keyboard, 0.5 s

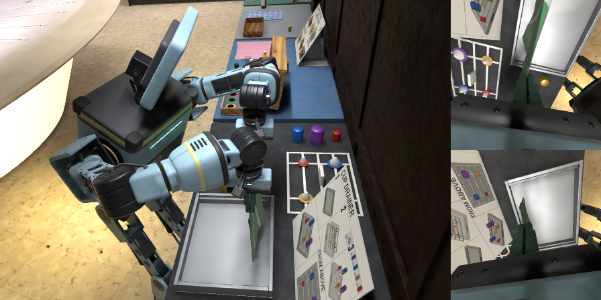R 15 719 694, 0 100 0, -99 0 12, 2. L 44 711 913, 0 100 0, -99 0 11, 2. Base. Camera 999, -4 60 80, 100 7 0

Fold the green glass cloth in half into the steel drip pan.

R> d24 f44 s9 x2 L> d24 f44 s10 x2
